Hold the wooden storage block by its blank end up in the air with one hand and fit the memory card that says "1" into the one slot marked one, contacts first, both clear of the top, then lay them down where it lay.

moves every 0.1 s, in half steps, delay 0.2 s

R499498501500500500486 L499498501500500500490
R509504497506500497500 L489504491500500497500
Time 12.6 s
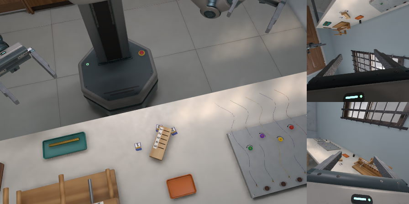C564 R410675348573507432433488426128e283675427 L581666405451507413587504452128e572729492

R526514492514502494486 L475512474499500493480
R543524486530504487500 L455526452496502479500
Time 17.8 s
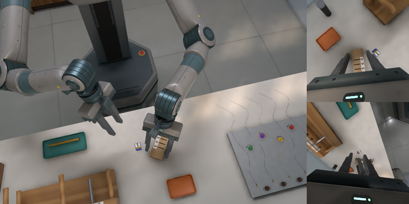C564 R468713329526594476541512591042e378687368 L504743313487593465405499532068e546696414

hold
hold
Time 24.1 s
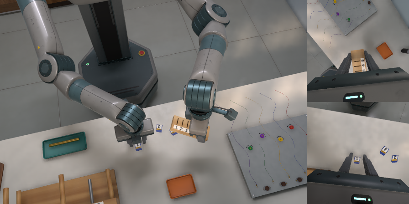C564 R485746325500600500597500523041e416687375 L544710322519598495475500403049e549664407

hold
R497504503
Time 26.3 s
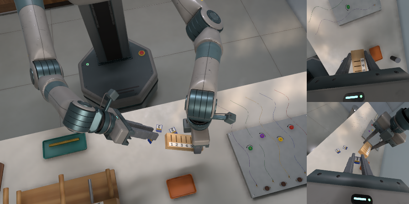C564 R504699318577564506541458419023e406695375 L538717314509599489505488401049e544668404

R576458489555532457500 L492506494499492504500
R575476488550524462500 L492504494
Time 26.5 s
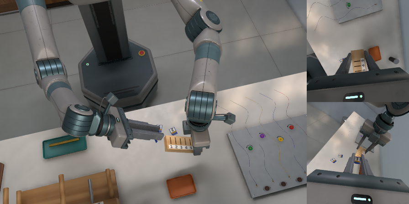C564 R510694317585552506527468409023e410696376 L538717313507599488509488401049e543668404

R551504489533516473500 L494502497499498501500
R521530490518510485500
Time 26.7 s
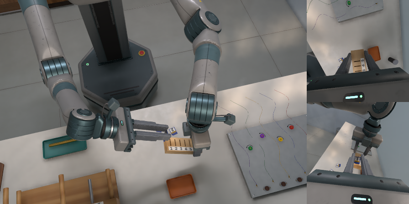C564 R516691316591541507517480404023e414697378 L537718312506599488511488401049e543668403

R499536493
R492530494
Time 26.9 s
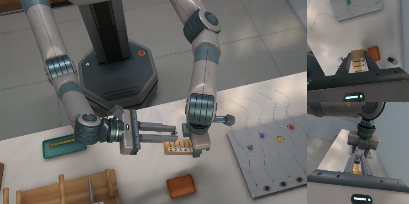C564 R520693315593536507512486402023e416699380 L537719312506599488511487401049e542668403

R493516499
hold
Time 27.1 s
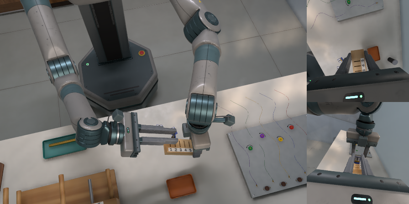C564 R519696315594534506511487402023e416700381 L537719312506599488511487401049e542669403

hold
hold
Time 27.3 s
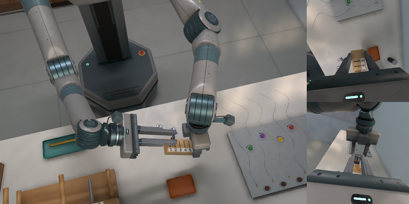C564 R519697314594534506511487402023e416701381 L537719312506599488511487401049e542669403

hold
hold
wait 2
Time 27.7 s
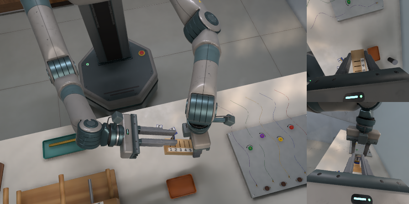C564 R519697314594535506511487402023e416701381 L537719312506599488511487401049e542669403

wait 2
R496500501
R494504500
R494508500
R494508500
R493506501
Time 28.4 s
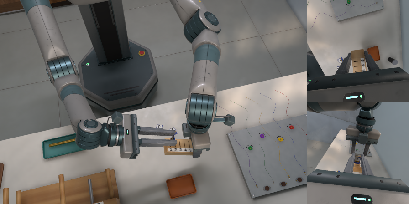C564 R519698314594535506511487402023e415701381 L537719312506599488511487401049e542669403

R493504501
hold
